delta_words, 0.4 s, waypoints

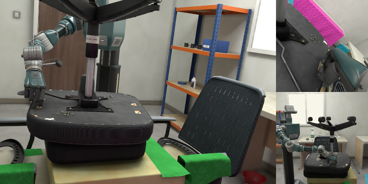R -354 324 1062, 3 100 -8, 44 -9 -90, 4, tips 18 33 106, 18 60 108, 6 44 73, -10 41 66, -21 40 60. Camera 1144, 2 21 98, 99 -11 0

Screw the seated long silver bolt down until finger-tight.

R right 0 close 4t490503500i510496499m500500500r500500500l500500500
